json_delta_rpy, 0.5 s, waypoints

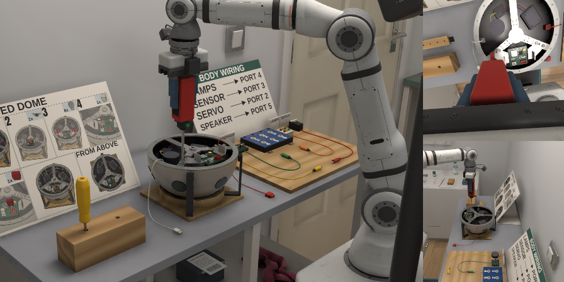R 489 249 295, 1 0 -100, -11 -99 0, 42. Base. Camera -587 1224 795, 65 -65 -38, -70 -72 3

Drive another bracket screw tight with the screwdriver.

{"arm": {"position": {"x": 0.6, "y": 0.3, "z": 8.8}, "rotation": {"roll": -0.1, "pitch": 0.2, "yaw": 1.8}, "grip": 0.29}, "base": {"forward": 0.1, "left": 0.0, "turn_left": 0.0}}
